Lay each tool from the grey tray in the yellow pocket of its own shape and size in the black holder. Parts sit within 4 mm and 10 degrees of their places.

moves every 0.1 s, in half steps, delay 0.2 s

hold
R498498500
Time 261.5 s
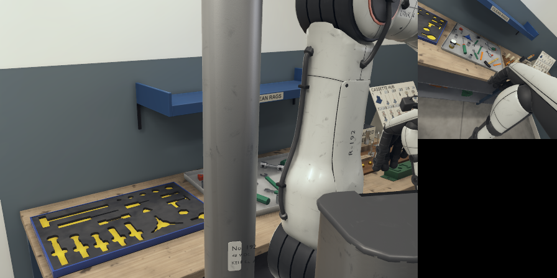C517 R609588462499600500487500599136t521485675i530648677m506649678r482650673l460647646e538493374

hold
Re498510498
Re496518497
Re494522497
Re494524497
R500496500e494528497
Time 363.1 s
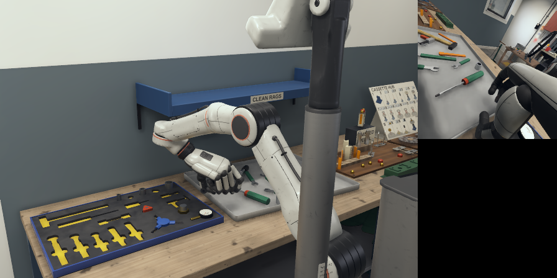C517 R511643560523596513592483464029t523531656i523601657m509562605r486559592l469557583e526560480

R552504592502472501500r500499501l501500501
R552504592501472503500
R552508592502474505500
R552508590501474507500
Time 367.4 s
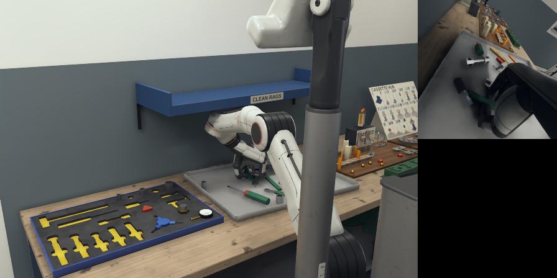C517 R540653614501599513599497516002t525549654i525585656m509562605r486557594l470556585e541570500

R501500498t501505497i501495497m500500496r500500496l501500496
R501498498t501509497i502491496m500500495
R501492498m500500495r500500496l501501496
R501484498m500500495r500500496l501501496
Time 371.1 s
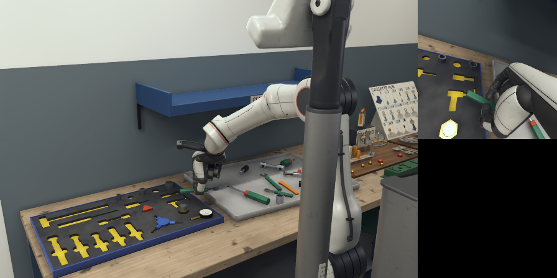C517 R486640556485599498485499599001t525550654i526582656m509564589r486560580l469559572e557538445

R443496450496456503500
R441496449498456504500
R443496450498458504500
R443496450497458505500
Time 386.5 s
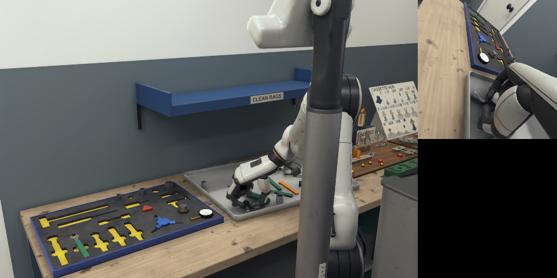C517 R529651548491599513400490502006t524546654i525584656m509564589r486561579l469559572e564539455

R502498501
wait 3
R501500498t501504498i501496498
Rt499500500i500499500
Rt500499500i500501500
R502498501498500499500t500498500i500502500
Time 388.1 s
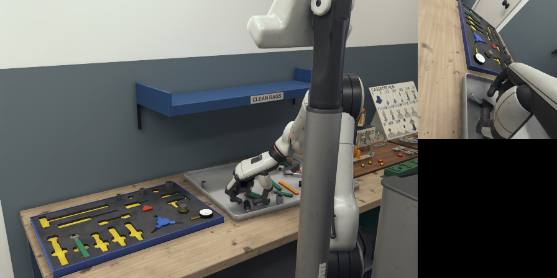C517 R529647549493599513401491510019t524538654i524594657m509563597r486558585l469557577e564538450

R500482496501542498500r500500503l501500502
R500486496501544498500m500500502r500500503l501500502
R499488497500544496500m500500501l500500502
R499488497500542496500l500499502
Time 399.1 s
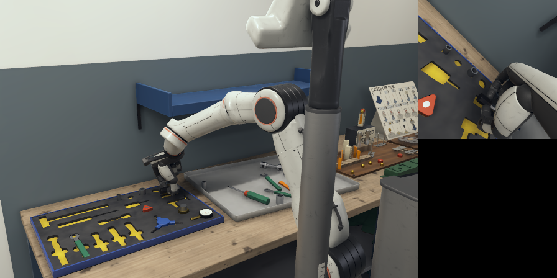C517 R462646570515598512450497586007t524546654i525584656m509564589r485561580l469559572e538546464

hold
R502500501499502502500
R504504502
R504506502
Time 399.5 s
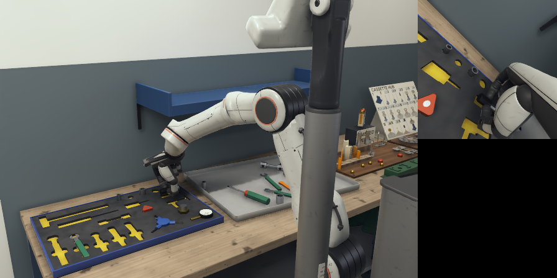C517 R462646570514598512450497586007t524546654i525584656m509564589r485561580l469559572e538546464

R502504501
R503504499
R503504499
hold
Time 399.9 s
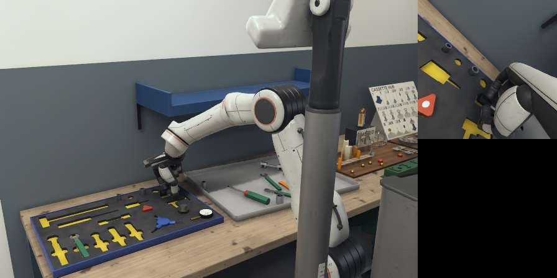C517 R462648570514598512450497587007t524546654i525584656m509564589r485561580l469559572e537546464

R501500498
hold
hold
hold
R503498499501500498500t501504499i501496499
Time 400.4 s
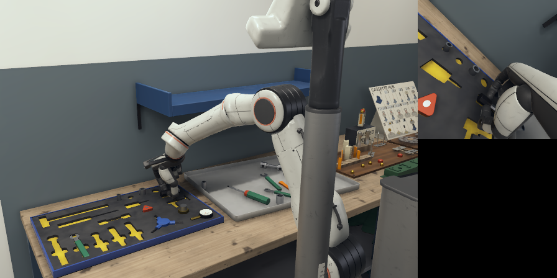C517 R462649570514598512450497587007t524546654i525584656m509564589r485561580l469559572e537546464

Rt500501500i500499500
R503496499500500500500t500499500i500501500
R503498499498500504500t500498499i500502499
R503498499499500502500t500498499i500502499
R503496499t500497500i499504500m500499502r500499501l500499501
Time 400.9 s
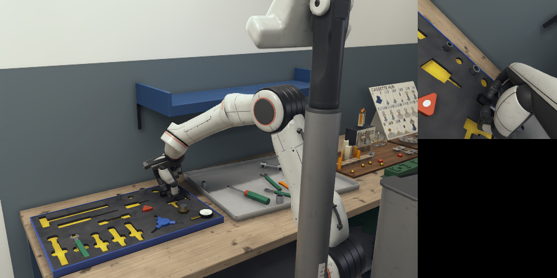C517 R462648570514598512450497587008t524545655i525584657m509564589r485561580l469559572e537546464

R501494498t500497500i499506500m500499508r500500505l501497504
R503490499i499505500m500497511r500498505l501497508
R508480502500498500500t500499500m500498510r500498510l500500505
R520468508499496502500m500500507l500500503
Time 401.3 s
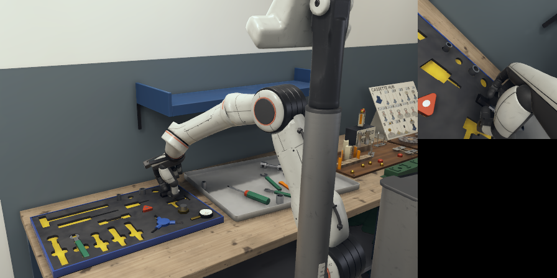C517 R462648570514598511450497587013t524541654i525589656m509563592r486560582l469558574e537546464

R546468524496492507500m500501505r500499506l501500502
R571476541494488511500l501500502
R583486552492486512500r500500502l501500502
R583490554492486512500l500500502
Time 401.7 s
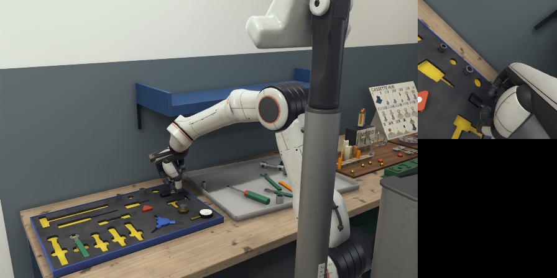C517 R466643573512599511447497585015t524540654i524592656m509562604r486558592l469556580e541545463

R581494553493486510500r500500501l500500502
R582496554493486510500l501500502
R567504544494490508500l501499501
R549516532496492507500l501499501
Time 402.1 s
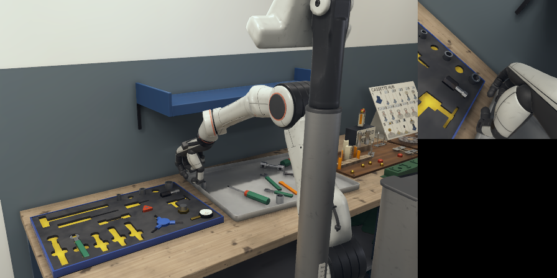C517 R483641584503600506439497579015t524540654i524592656m509562605r486557594l469556583e548545468

R526518516
R511514506
R501504498500500500500
R501502498
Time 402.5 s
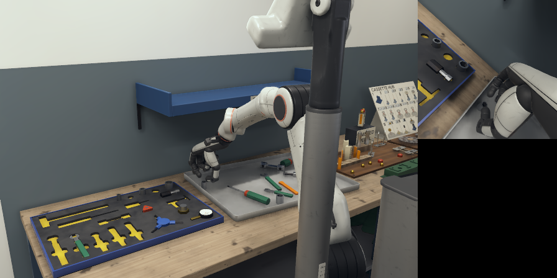C517 R494644591497600502434497575015t524540654i524592656m509562605r486557594l470555584e551548475

hold
hold
R501512498
R501524498
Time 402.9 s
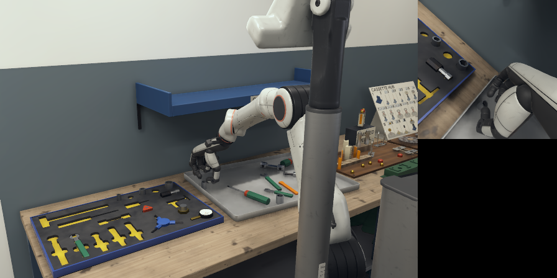C517 R494645592497600502434497575015t524540654i524592656m509562605r486557594l470555584e551548476

R501524498
R501514498
hold
hold
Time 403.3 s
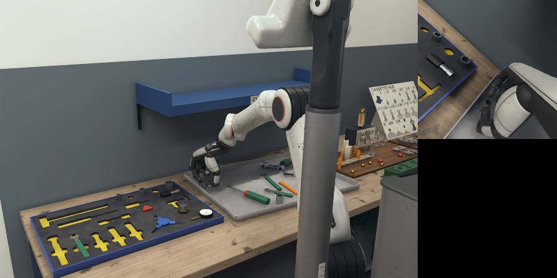C517 R494649592498600502434497575015t524540654i524592656m509562605r486557594l470555584e550549477

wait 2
Rt500503500i500498500
Rt500505500i500495500
hold
Ri500495500
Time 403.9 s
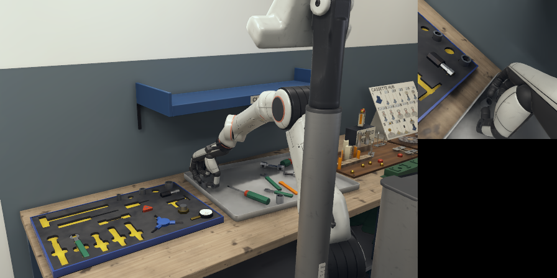C517 R494650592498600502434497575014t524541654i524592656m509562605r486557594l470555584e550549477

Rt500502500i500495500
Ri500495500
Rt500503500i501495500
Rt500499500i500499499
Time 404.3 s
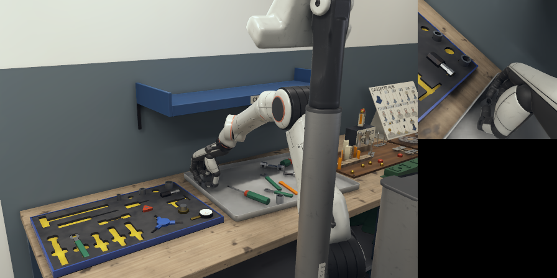C517 R494650592498600502434497575007t524545654i525587657m509562605r486557594l470555584e550549477

Rt500501499i500498498m500500499r500500498l500500499
Rt501504498i501496497m500500495r500500496l501500496
Rt501505498i501495498r500500496
R503492499t501506498m500500495r500500496l501501496
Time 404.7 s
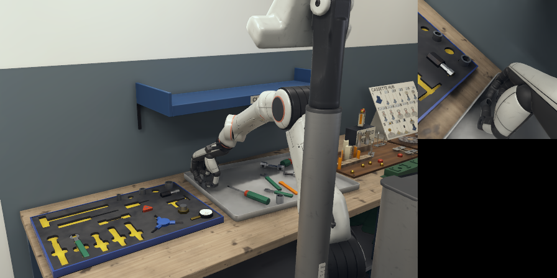C517 R494650592498600502434497575006t524546654i525584656m509562605r486557594l470555584e550549477

R503484499i501495499m500500496r500500496l501501496
R501480498m500500496r500500496
R501482498t501506498m500500496r500501496l500501497
R501486498i501494497m500500496r500501496l500501497
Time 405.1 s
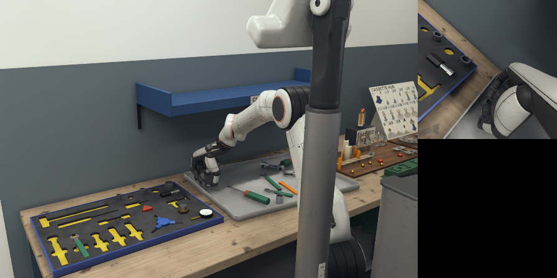C517 R494648592497600502434497575004t524547654i526583656m509562598r486557588l470556579e550549476

Rm500500496r500501496l500501497
Rm500501496r499501496l500501497
hold
Rm500501498r499502498l500501499
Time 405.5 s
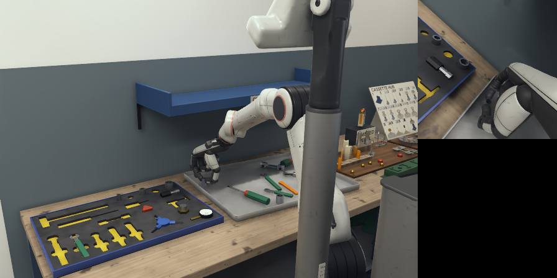C517 R494646592497600502434497575004t525547654i526583656m509562592r486558583l470558575e551548476

hold
R499494497
R492482494500502500500r500502499
R480468487
R456466473503506499500
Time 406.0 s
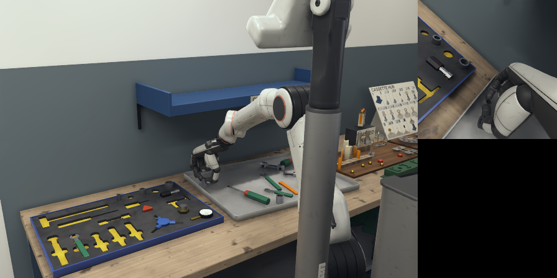C517 R494646591497600502434497575004t525547654i526583656m509564589r485560580l469559572e551548476

R432474462504508500500
R417482455504510502500
R411488454502510501500
R408490455502510501500
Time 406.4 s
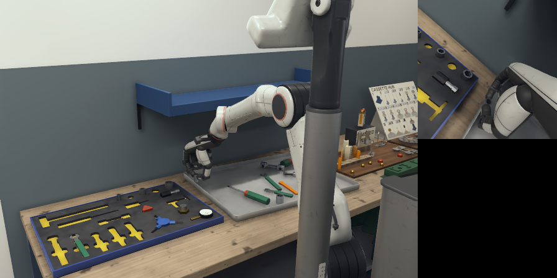C517 R484640587498600504437496578004t524547654i526583656m509564589r486561579l469559572e549546470

R410494456502510501500
R408494457502510501500
R407492459504508502500
R407494463502508501500
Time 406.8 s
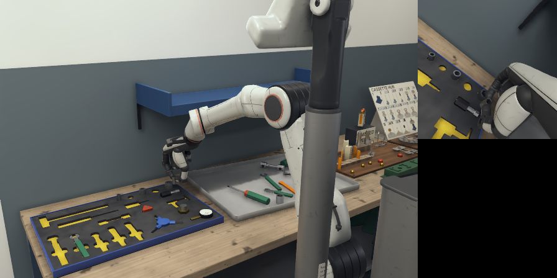C517 R465638577498600505444494582004t525547654i526583656m509564589r486561579l469559572e543545466

R407498466500510500500
R407506475500510500500
R415514481500508500500
R438524490
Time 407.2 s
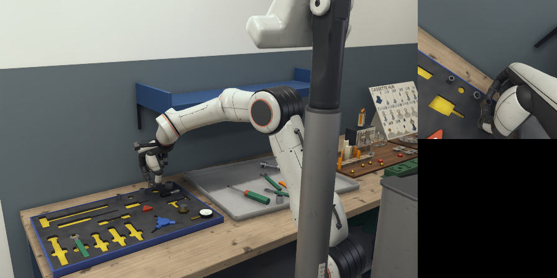C517 R444638569499600506450494586004t525547654i526583656m509564589r486561579l469559572e534548466

R463528497499502502500
R487520500499502502500
R497510501
hold
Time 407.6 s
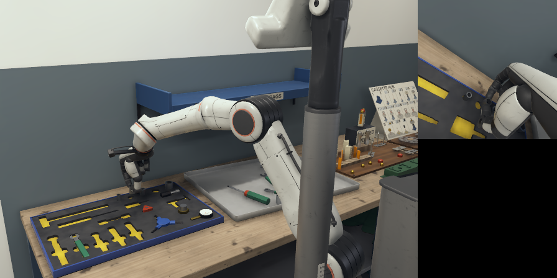C517 R430643567500600506453495588004t525547654i526583656m509564589r486561579l469559572e525554469

hold
hold
hold
hold
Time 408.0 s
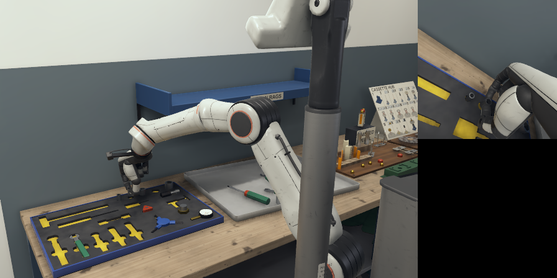C517 R429644567500600506454495588004t525547654i526583656m509564589r486561579l469559572e524554470

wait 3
R504500497497500501500
R504504497
R503506499
R503508499
R503508499
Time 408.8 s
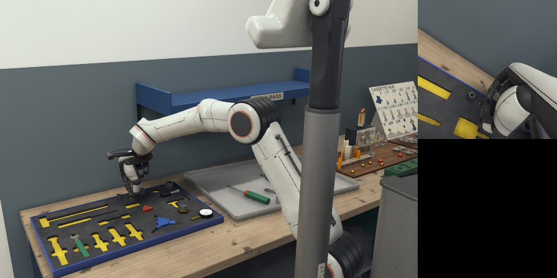C517 R429645567499600504454496589004t525547654i526583656m509564589r486561579l469559572e524555470

R503506499
R503504499
R503502499
hold
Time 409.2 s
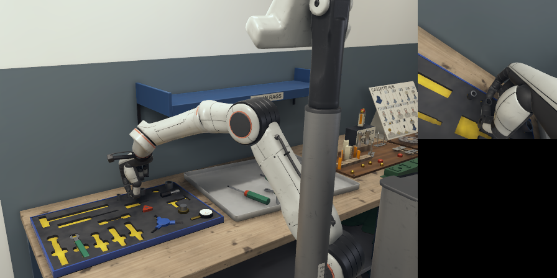C517 R429647567499600504454496589004t525547654i526583656m509564589r486561579l469559572e524555470

hold
R503498499501500498500t501504499i500496499
Rt500501500i500499500
R501498498499500502500t500499500i500501500
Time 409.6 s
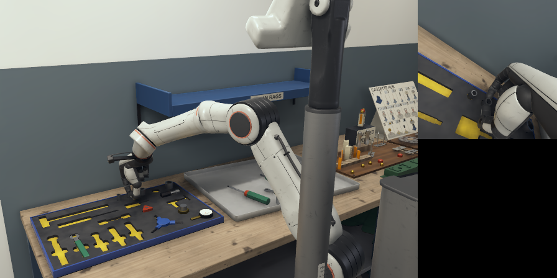C517 R429648567499600504454496589004t525547654i526583656m509564589r486561579l469559572e524555470

Rt500499500
Rt500498499i500502499
R503496499t500498500i500502500
R503494499t500495500i499506500m500499502r500499502l500499502
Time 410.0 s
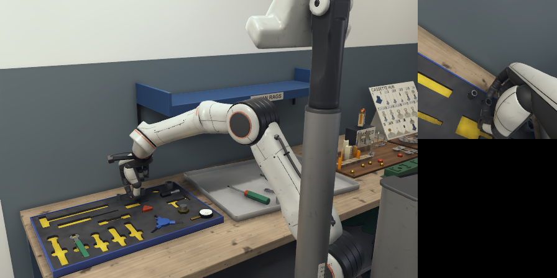C517 R429648566499600504454496589006t524546654i526584657m509564589r486561579l469559572e524555470

R504490500t500497500m500499508
R515482501t500499501m500499508r500497508l501498507
R532472503501498498500m499500509r500498506l501499505
R562466507503494499500m499500508
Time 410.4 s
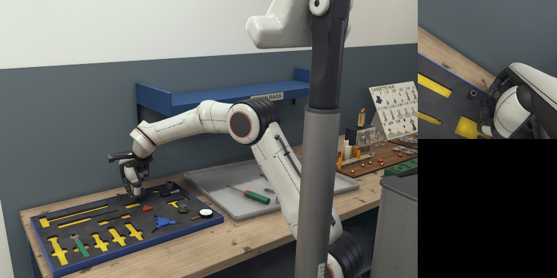C517 R430647567499600504454496589013t524542654i525590657m509562595r486560582l469558574e524555470

R586470513503492499500t500501500m500500506r500500503l501498504
R600478516501492498500m500500503l501498504
R604488517501492498500m500500502r500500503l501499504
R606494521501490498500r500500503
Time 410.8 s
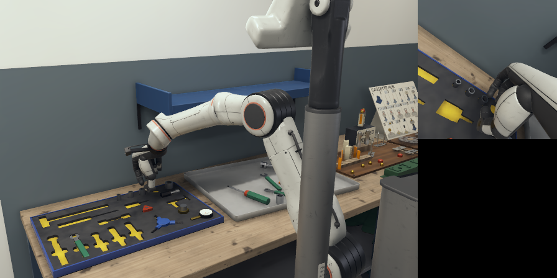C517 R444641569500600506450494586012t524543655i525591657m509562604r486558589l470555581e532549467

R608498522499490497500r500500503l500500502
R606500521499490497500
R604500520499492497500r500499502
R606500521499492497500
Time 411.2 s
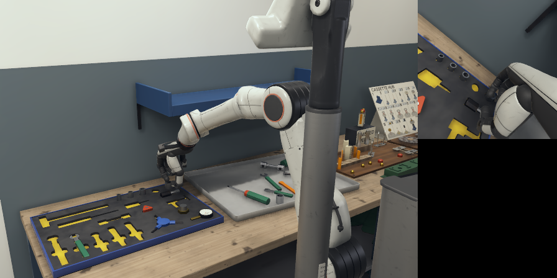C517 R466640574500600507443495582012t524543655i525591657m509562605r486558593l470555584e543544464

R605502523500490496500
R605502523502490496500
R604500520501490498500
R606502521499490497500
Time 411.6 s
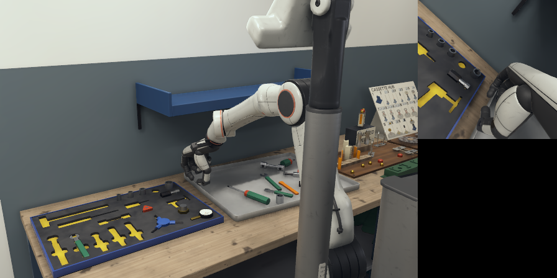C517 R489640579501600507438495578012t524543655i525591657m509562605r486557594l469555585e551542462

R603502522500490496500
R603502522502490496500
R603502522502490496500
R606504521500490496500
